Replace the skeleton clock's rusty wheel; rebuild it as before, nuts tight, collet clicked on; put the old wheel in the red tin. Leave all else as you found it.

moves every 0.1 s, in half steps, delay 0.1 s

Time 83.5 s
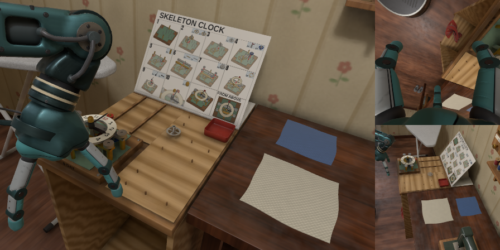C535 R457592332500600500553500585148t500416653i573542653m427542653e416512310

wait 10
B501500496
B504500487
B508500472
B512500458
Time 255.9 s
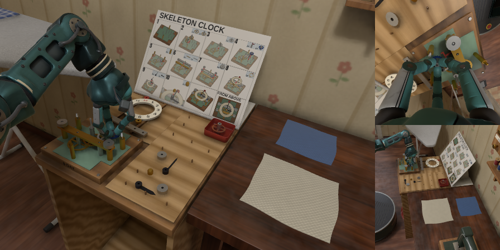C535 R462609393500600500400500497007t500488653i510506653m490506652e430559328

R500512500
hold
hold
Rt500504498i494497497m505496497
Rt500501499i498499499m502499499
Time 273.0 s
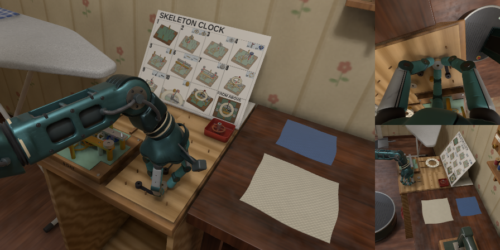C535 R496616360500600500404500471019t500483652i515509652m484509652e429556311

R500446500e500456500
R501454502e500456500
R500458500e500456500
R500458500e500456500
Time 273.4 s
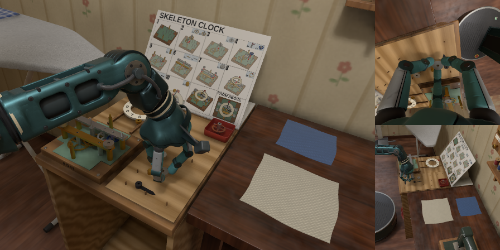C535 R496605360500600500404500471019t500483652i515509652m484509652e430547311

R500466500e499456498
R500480500e500468500
hold
hold
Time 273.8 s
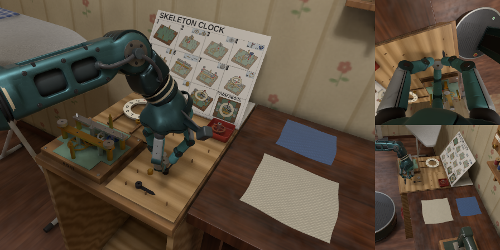C535 R496599360500600500404500471019t500483652i515509652m484509652e430541311

hold
hold
R489498508500496500500
R474498518502492499500
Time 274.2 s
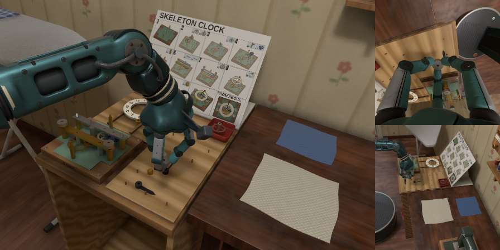C535 R496599360500600500404500471019t500483652i515509652m484509652e430541311

R457494532502486499500
R443492544500480500500
R428488557500472500500
R417488563501466502500
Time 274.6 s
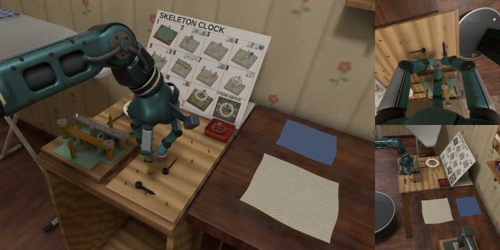C535 R488598366501600500407501462019t500483652i515509652m484509652e427541310

R414486565501460502500
R414488565501458502500
R415486567501454502500
R413488568501454502500
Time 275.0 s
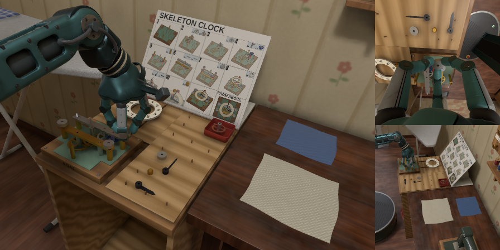C535 R468596381501600500423501436019t500483652i515509652m484509652e426541310

R413492568501454502500
R413498568500454503500
R416500568501458502500
R418504567501462502500
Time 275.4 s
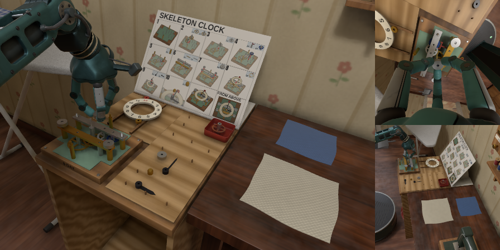C535 R453594393501600500444500417019t500483652i515509652m484509652e426540314

R425516557500468500500
R438526548501476502500
R463532528501484502500
R485528513501492502500
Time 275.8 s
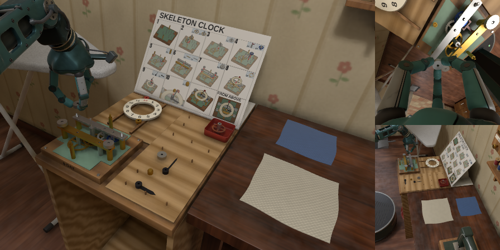C535 R436598406500600500466500406019t500483652i515509652m484509652e426539324

R497518502
hold
R502500499
hold
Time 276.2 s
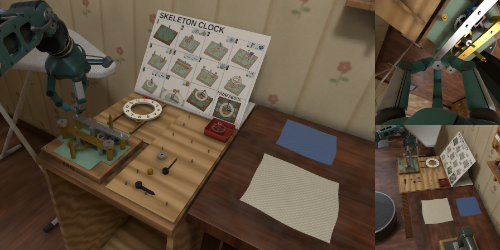C535 R435601407500600500468500405019t500483652i515509652m484509652e426539324

hold
hold
hold
R501504502
R502510503
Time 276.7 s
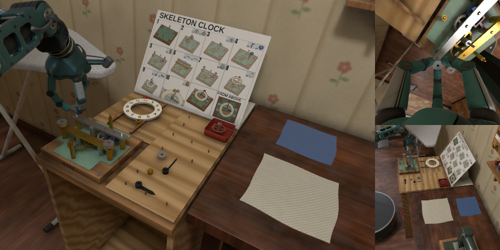C535 R436602407500600500468500405019t500483652i515509652m484509652e426539324

R502514503
R501514502
R500514500
R500514500
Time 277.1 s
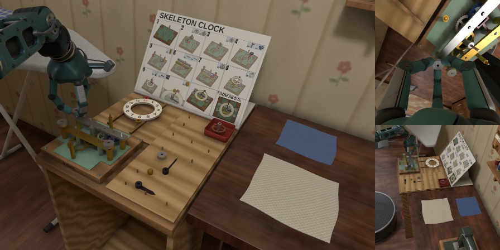C535 R436604407500600500468500405019t500483652i515509652m484509652e426539325

hold
hold
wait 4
R502500499500498500500
hold
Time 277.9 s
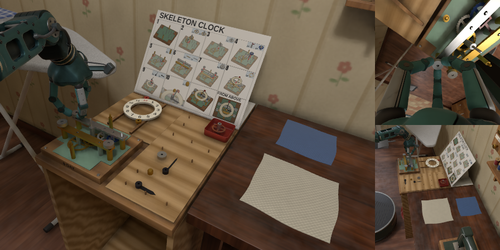C535 R436606407500600500468500405019t500483652i515509652m484509652e426539325

hold
R502500499502504499500
R502500499504510499500
R500500500506520501500
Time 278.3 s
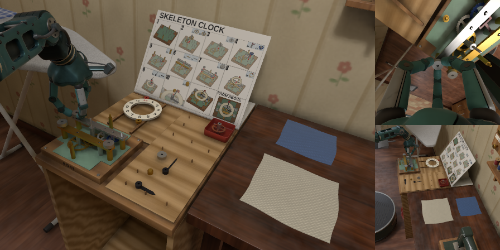C535 R436606407500600501467501406019t500483652i515509652m484509652e426539325

R500500500506532501500
R499500498503560501500
R500500500499586503500
R500500500501602504500
